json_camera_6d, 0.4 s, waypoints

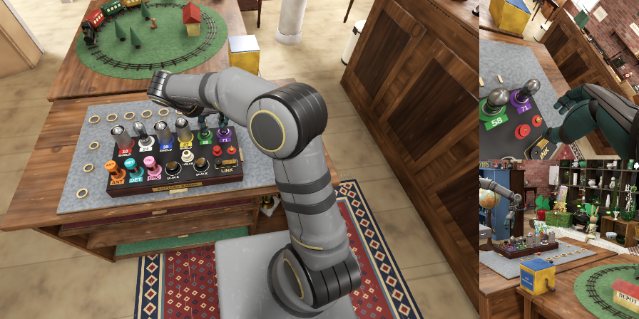R -78 -102 703, 0 56 83, 87 -41 28, 36, tips 12 15 105, 18 64 106, 3 64 106. Base. Head -9 56. Camera 725, 0 -56 -83
{"arm": {"position": [-0.078, -0.102, 0.703], "rotation": [-0.493, -0.722, 0.486, 0.870, -0.406, 0.279], "gripper": 0.036, "thumb": [0.012, 0.015, 0.105], "index": [0.018, 0.064, 0.106], "middle": [0.003, 0.064, 0.106]}, "base": [0.000, 0.000, 0.000], "head": [-0.150, 0.980]}

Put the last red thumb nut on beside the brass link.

{"arm": {"position": [-0.079, -0.102, 0.704], "rotation": [-0.491, -0.720, 0.491, 0.871, -0.407, 0.274], "gripper": 0.037, "thumb": [0.011, 0.015, 0.105], "index": [0.019, 0.064, 0.106], "middle": [0.003, 0.063, 0.105]}, "base": [0.035, 0.052, -0.002], "head": [-0.150, 0.980]}
